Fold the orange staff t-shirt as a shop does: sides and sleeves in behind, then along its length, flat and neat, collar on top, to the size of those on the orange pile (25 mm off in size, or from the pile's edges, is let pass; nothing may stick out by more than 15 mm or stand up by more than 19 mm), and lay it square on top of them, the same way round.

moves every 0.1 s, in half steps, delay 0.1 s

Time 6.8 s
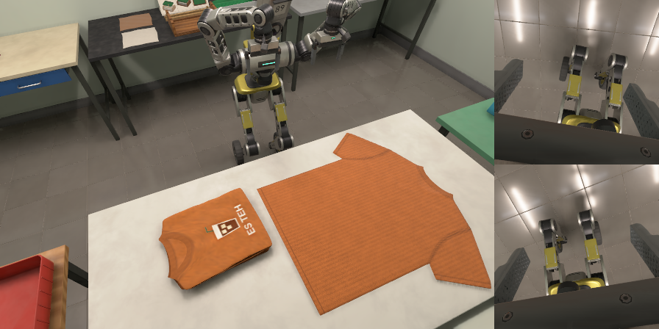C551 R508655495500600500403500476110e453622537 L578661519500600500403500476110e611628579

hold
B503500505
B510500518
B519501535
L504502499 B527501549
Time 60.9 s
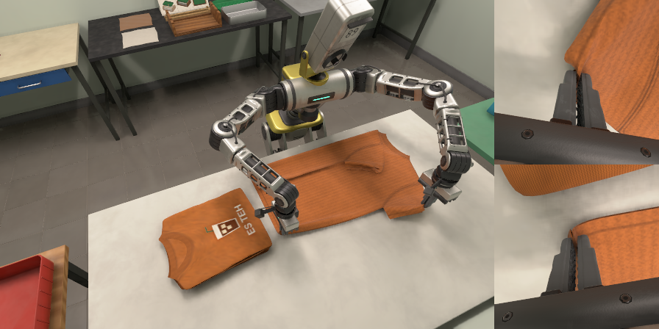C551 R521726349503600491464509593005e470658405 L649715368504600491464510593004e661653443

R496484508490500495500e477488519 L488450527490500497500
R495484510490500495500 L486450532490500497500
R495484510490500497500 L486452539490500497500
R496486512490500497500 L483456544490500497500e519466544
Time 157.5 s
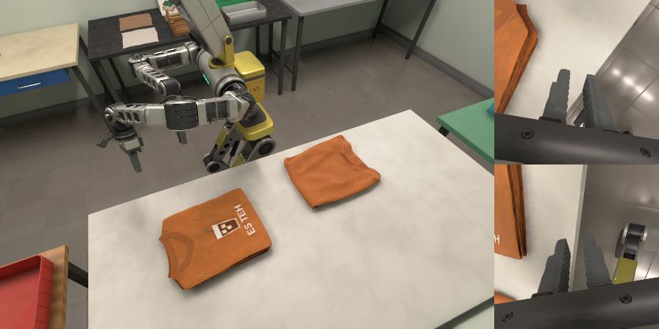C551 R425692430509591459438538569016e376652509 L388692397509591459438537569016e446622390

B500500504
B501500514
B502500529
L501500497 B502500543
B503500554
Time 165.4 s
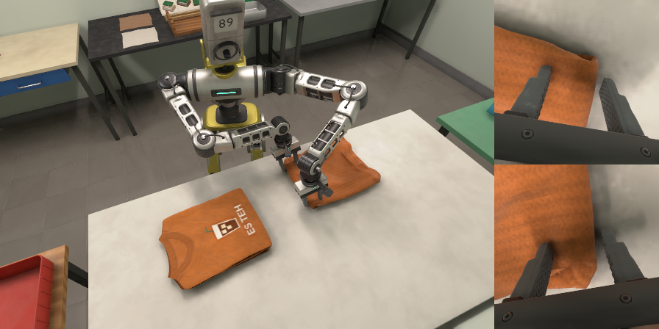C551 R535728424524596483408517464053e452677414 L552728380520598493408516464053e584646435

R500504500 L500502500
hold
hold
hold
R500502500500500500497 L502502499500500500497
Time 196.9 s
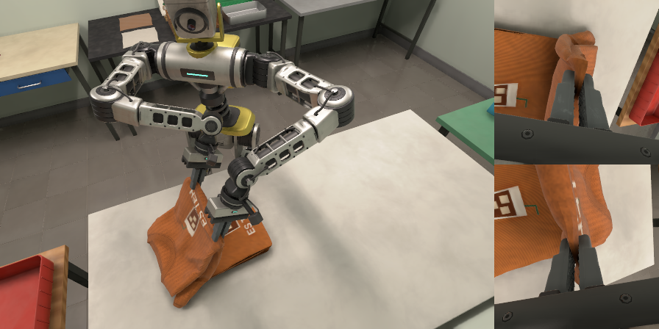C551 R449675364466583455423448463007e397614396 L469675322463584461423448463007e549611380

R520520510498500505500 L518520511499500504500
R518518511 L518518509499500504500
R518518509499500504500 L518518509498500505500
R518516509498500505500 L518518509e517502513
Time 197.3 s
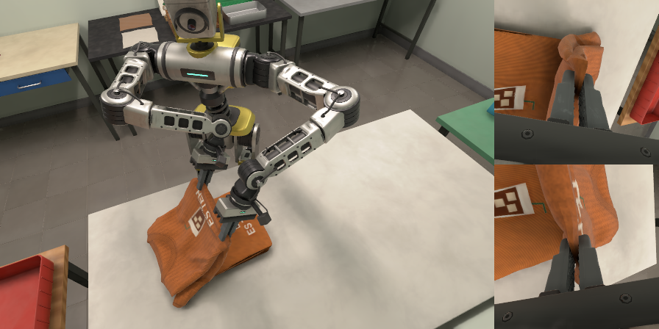C551 R453680367463581454425445464007e404617395 L474680324459582460425445464007e555614383

R515514507 L517516507499500503500
R511514507499498503500 L513512506499500503500
R510512505499500503500 L510510505499500503500
R508506504
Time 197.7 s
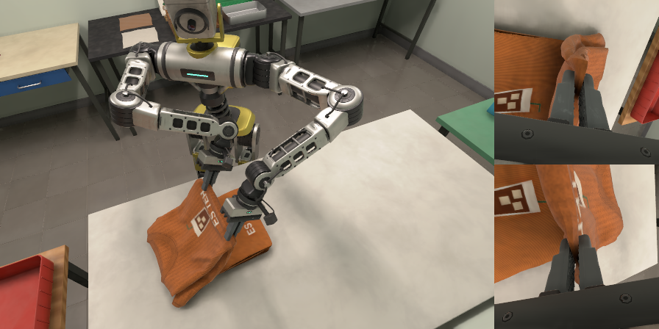C551 R456683368462579453426443464007e407619395 L477683325458581459426443464007e557615385

L503502501
hold
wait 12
L498500501
R498500501 L497500499 B500500501
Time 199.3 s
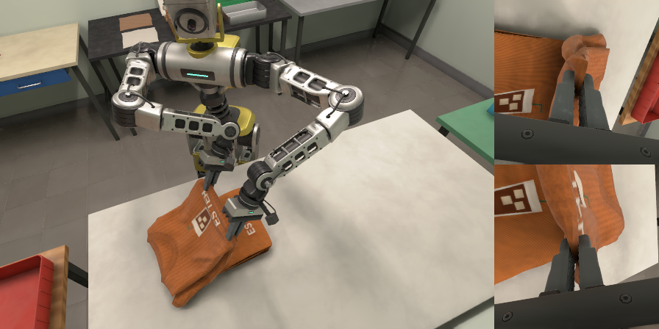C551 R457684368461579453426443465007e409619395 L477684326458581459426443465007e558615385

L497500499 B500500502
R497500499 L497500499 B500500504
R496500499 L496500499 B500500505
R494498500500502500500 L494500500498502501500 B500500506
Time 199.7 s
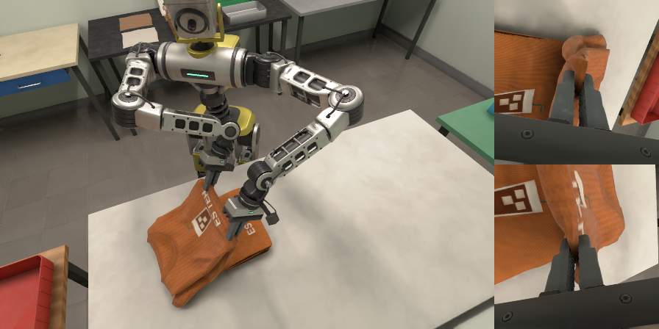C551 R457684368462579453426443464007e409619395 L478684326458581458426443464007e558615386

R494498500 L489498499 B500500508
R492500501500502500500 L487498498500502500500 B500500509
R490500501501504502500 L486500496500502500500 B500500510
R487500500 L482500498501504502500 B500500511
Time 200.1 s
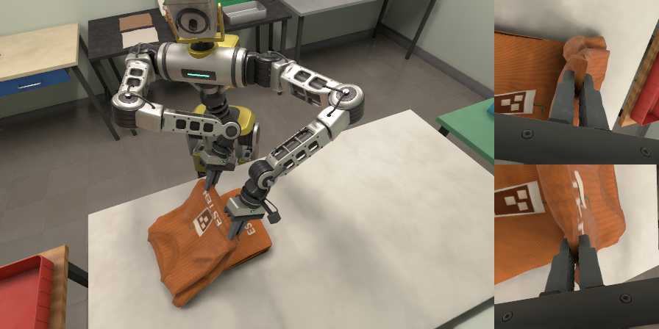C551 R458684368462579452426443463007e409619394 L479683326458581458426443464007e558615387

R487500500500504500500 L480500498501504502500 B500500513
R484500501498504501500 L478500497500504500500 B500500514
R482500502498506501500 L475500496500506500500 B500500515
R481500500500506500500 L473500496500506500500 B500500516
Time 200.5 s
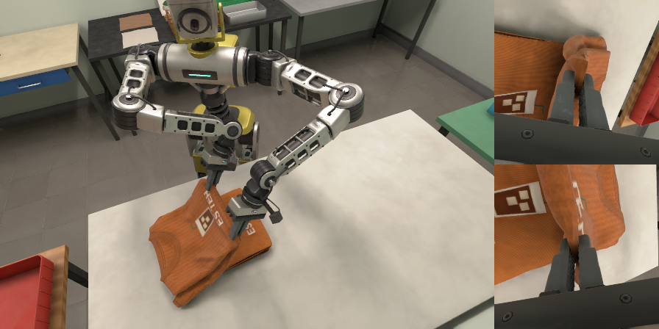C551 R459684368462579452427442463007e410619392 L480684326458580458427443463007e558615388

R478500499500506500500 L471500495500506500500 B500500517
R477498502500506500500 L469498496500506500500 B500500518
R475498502501506502500 L466498495500506500500 B500500519
R477500500501508502500 L465500495500506500500 B500500519
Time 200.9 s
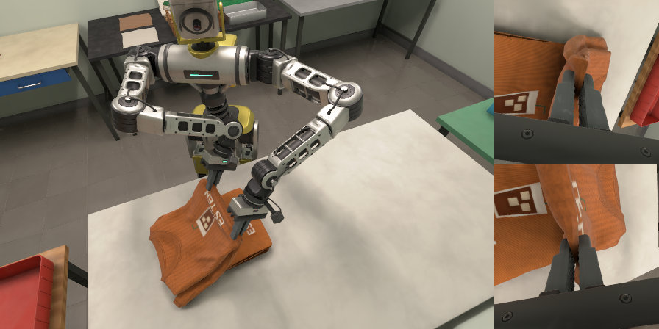C551 R459683368463579452427443463007e411619389 L481683326459581458427443463007e558616390

R475500500500508500500 L462500494498508501500e475496481 B500500520
R473500501500508500500e476506498 L462500494498508501500e472492480 B500500521
R471500502500508500500 L462500494500508500500e472498480 B500500522
R470500500500508500500 L460500495500508500500 B500500523
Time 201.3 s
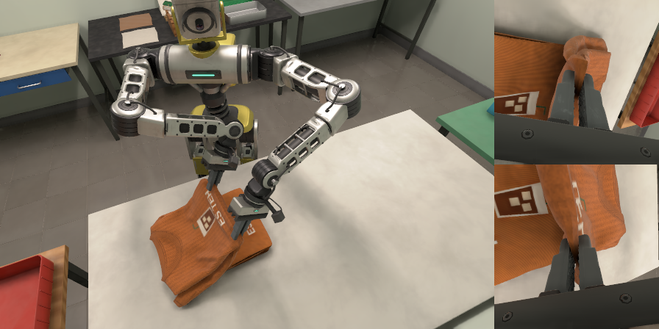C551 R460684368463579452427443462007e412619385 L481684326459580457427443462007e557615392

R470500500500508500500 L458500493500508500500 B500500523
R468500500501510502500 L456498494500508500500 B500500523
R468500500501510502500 L453498493500510500500 B500500524
R468500500500510500500 L453500493500510500500 B500500524
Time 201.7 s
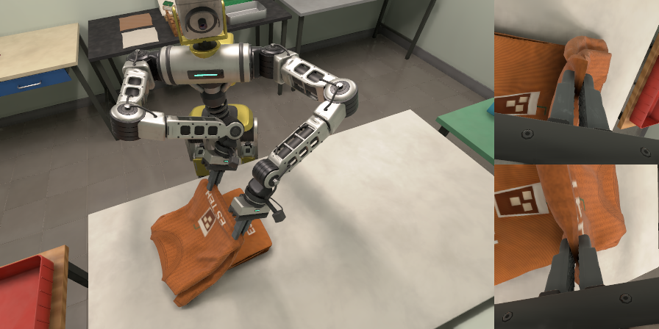C551 R460684368463579452427443462007e413619381 L482683326459581457427443462007e556616395

R466500501500510500500 L453500493500510500500 B500500524
R464498500500510500500 L451498494499510503500 B500500525
R466498499500510500500 L451500494499508503500e468498481 B500500525
R466500501498510501500 L453500493500508500500e466498480 B500500525
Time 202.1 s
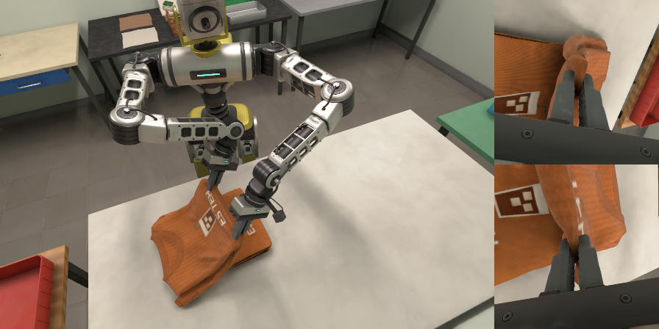C551 R460683368463579452427443462007e414619377 L482684326459580457428442462007e555617397

R466500501499510503500 L451498492500510500500e466504480 B500500524
R466500501501510502500 L451500494500510500500 B500500524
R466500501500508500500 L451500494500510500500 B500500524
R464500500500510500500 L451500494500510500500 B500500524
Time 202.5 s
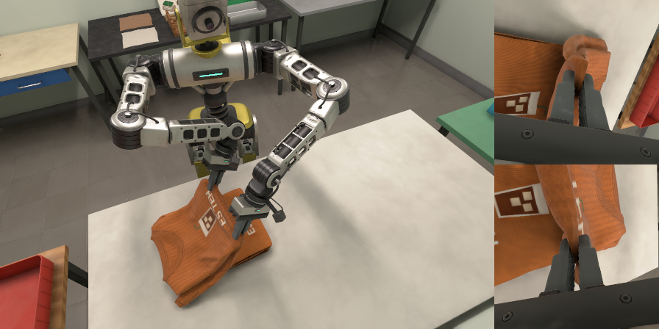C551 R460684368462579452427442462007e415619373 L482684326459581457427443462007e553618399

R466500499500510500500 L451500494500510500500 B500500524
R466500501500510500500 L453500493500510500500 B500500524
R466498501500510500500 L455498492498508501500 B500500523
R466498501501510502500 L453498493498508501500 B500500522
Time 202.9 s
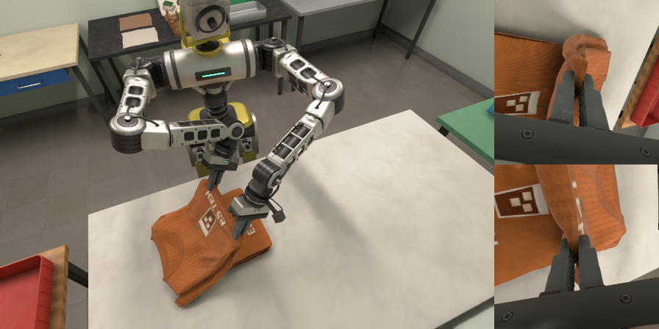C551 R460684368463579452427443462007e416619370 L482684326459581457427443462007e550620402

R468500500501508502500 L453500493500510500500e464506483 B500500521
R468500500500508500500 L456502494500510500500e467506484 B500500521
R470500500500510500500 L458500493500508500500e469504485 B500500520
R471500502500508500500 L458500495500508500500e467506484 B500500519
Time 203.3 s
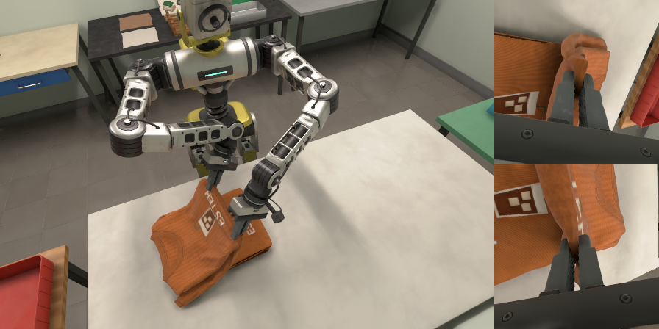C551 R459684368462579452427443463007e417618365 L481684326459581457427443463007e547622405

R473500501500508500500 L460498495500508500500 B500500518
R473500501500508500500 L462498494501508502500 B500500517
R475500500501508502500 L462500494501506502500 B500500517
R475500500499508503500 L465502495498506501500 B500500516
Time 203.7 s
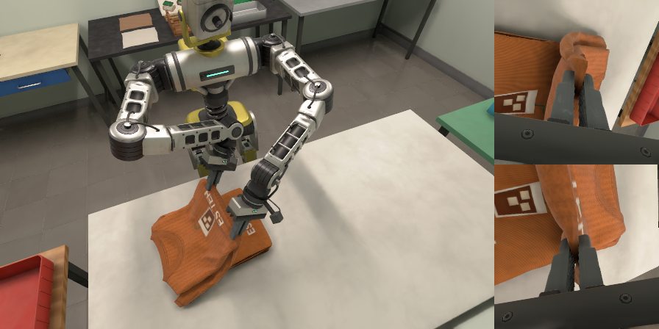C551 R459684368462579452427443463007e418618363 L480684326458581458427443463007e544624407

R477498502498506501500 L469498496498506501500 B500500514
R479498501500506500500 L469498496500506500500 B500500513
R479500501500506500500 L471500495500506500500 B500500512
R481500500500506500500 L473502496500506500500 B500500511
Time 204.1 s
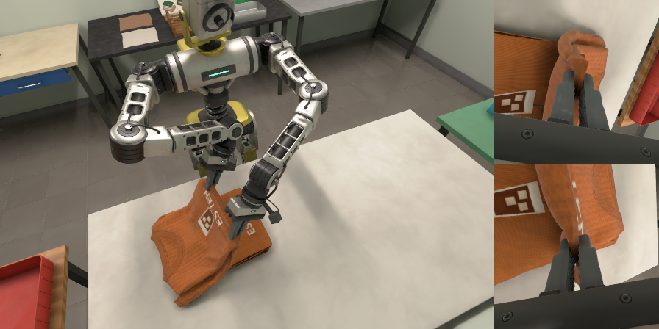C551 R458683368462579452427443464007e419618361 L479683326458580458427443464007e542625408

R483500500500504500500 L476500498500506500500 B500500509
R485500501500504500500 L478498497 B500500508
R485500501500504500500 L480498496500504500500 B500500507
R487500500 L484500497 B500500506
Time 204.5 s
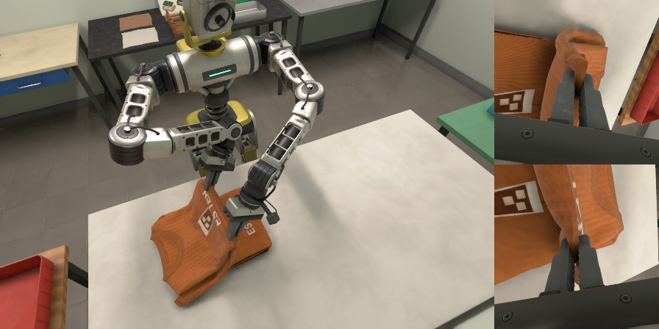C551 R457684368462579453426443464007e419618360 L478683326458581458426443464007e539626409

R492498501501502502500 L487500498500502500500 B500500504
R492498501 L489500499500502500500 B500500503
R494500500500502500500 L491500499
R494500500500502500500 L493500498
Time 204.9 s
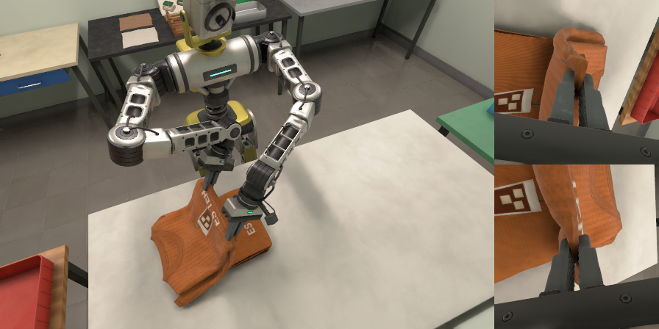C551 R456684368461579453426443465007e418618359 L476684325458581459426443465007e537627409

R496500501500502500500 L494500500498502501500
R496500501 L494500500
hold
R500500500
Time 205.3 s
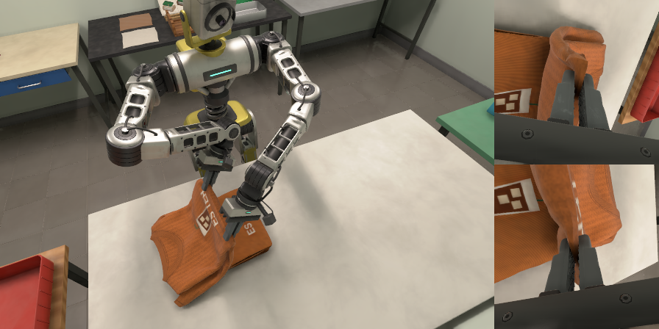C551 R455684368461579453426443465007e418618359 L475683325457580459426443466007e536627409

hold
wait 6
R505506502 L505506502
R510510505499500503500e524494502 L510512505499500503500
R513514506498500505500e533492503 L513516506499500504500
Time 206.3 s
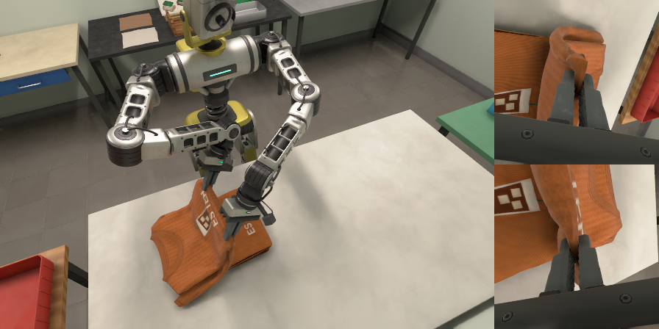C551 R456685369461579453426443465007e420618359 L476684326457580459426442466007e538628409

R515516506e535490505 L515516506498498505500
R515518506498500505500e541490507 L517516507498498505500
R517520507498500505500e546490510 L518520509498500505500
R518522509498498505500e549492513 L520524510498500505500
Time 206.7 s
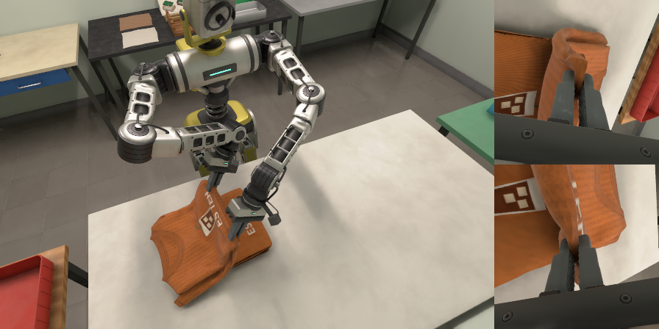C551 R459688369458577452428440466007e426616360 L479687327455578457428440466007e541630411

R520520508498500505500e549488513 L522520507498500507500
R518524511496500508500e549500513 L520526510498500507500
R520526510496498508500 L522526507496498508500
R520528510496498508500 L520526508496500508500
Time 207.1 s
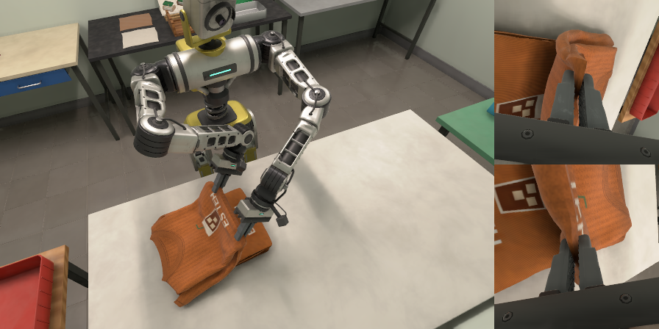C551 R463693371455574450431436467007e437615363 L483693329451575456431436467007e546634413

R520526510496500508500 L520526510497500510500
R520526508497500510500 L520528510495500510500
R520526508497500510500 L520526508494500508500
R518526509494500508500 L520526508496500508500
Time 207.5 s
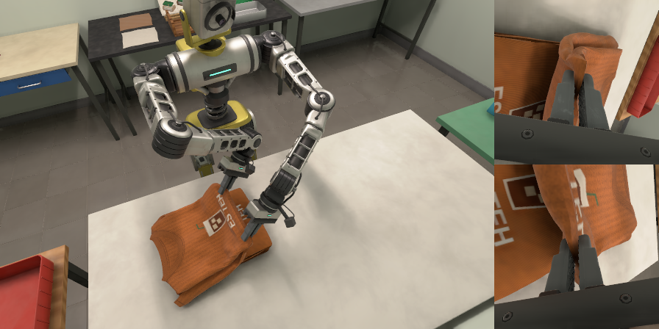C551 R468699373450569448436430469007e448623367 L488699331446570453436430469007e551643419

R518526509494500508500 L518526509497500510500
R518524509497500510500 L518526509495498510500
R516524509497500510500 L515524507495498510500
R513522508494498508500 L513522508495500510500
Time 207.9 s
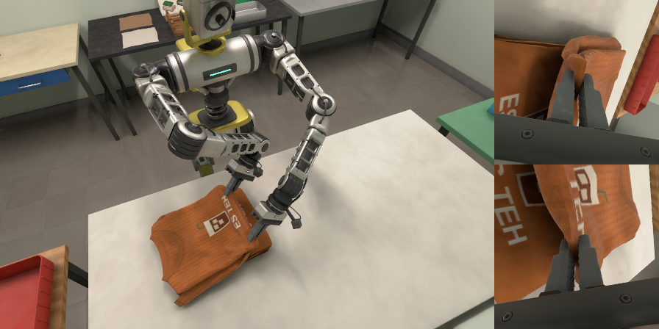C551 R471704375446564446440425471007e453627370 L492704333442565451440425471007e553648422

R513520506494498508500 L513520506494500508500
R512518504496500508500 L512518504496500508500
R510518505496500508500 L510518505496500508500
R510514505496500508500 L508516506496500508500
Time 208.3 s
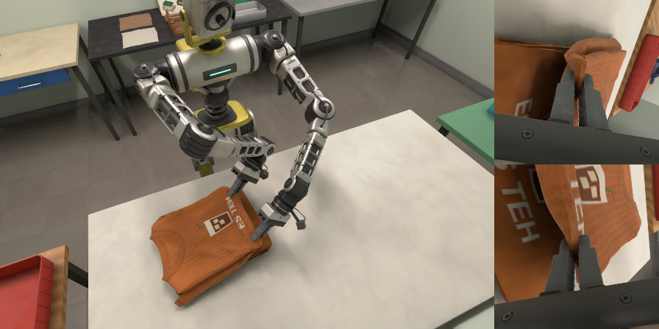C551 R474709377442559444445421474007e459633375 L495709334438560449445421473007e554655426

R508512506498500505500 L508512504498500507500
R505506502 L505508502
hold
R500500500
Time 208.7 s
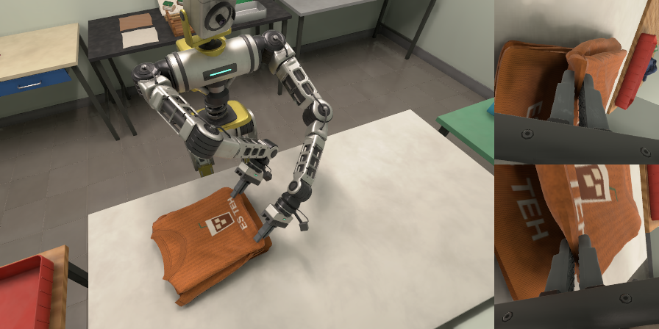C551 R476711377440556443448418475007e462636378 L496712335436556448449418475007e554659429

hold
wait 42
R503502501499500503500 L503502501498500501500
R505506502 L505504502
R506508504499500503500 L507506502499500503500
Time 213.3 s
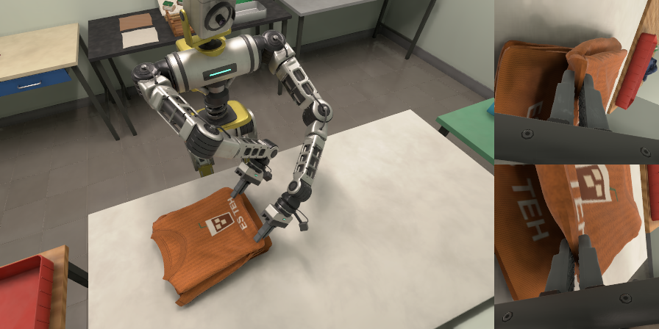C551 R476712377440555442448418476007e462636378 L496712335436556448448418475007e554660429

R508508504499500503500 L508508504499500504500
R508508504499500504500 L508510504499500504500
R510510505498500505500 L510510503497500503500
R510510505 L508510506497500503500
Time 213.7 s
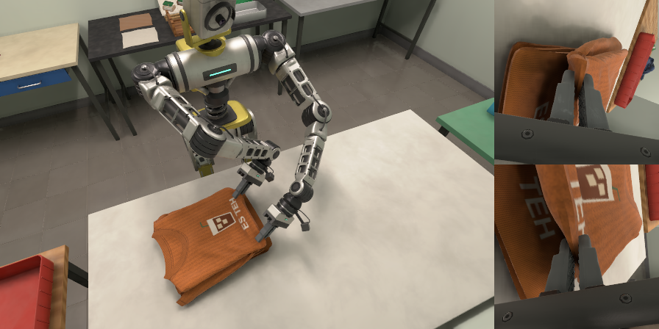C551 R478714378438553442451416476007e464639382 L498714336434554447451416476007e553662431

R510510505499498503500 L510512505498500505500
R508512506498500505500 L510512505
R510512505 L508512506499500504500
R510512505499500503500 L510510503498500505500
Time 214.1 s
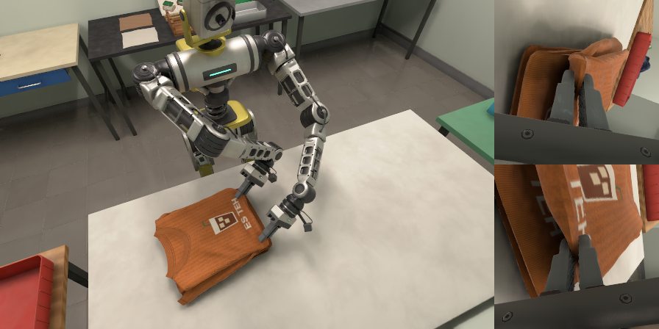C551 R479716379437550441453415478007e466642384 L500716337433552447453415477007e553665432

R508512504499498503500e501524510 L508512504
R508510504499498503500e499526509 L508512504499500503500
R505510502499500503500e501522510 L508510504499498503500
R506508504499500503500e501514510 L505510502499498503500
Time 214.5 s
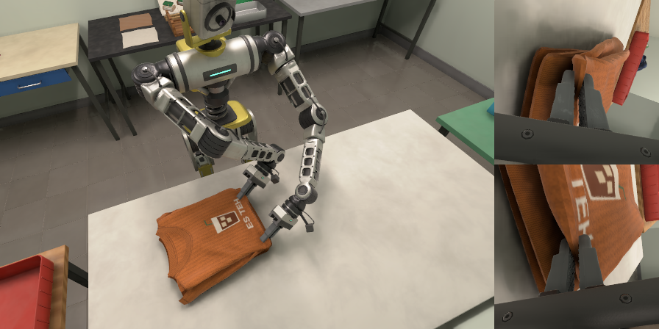C551 R481718380436548440455413478007e467647387 L502718337431548446456413479007e552668434

R505510502 L505512502501500502500
R505508502 L505510502
R503506501502500499500
hold
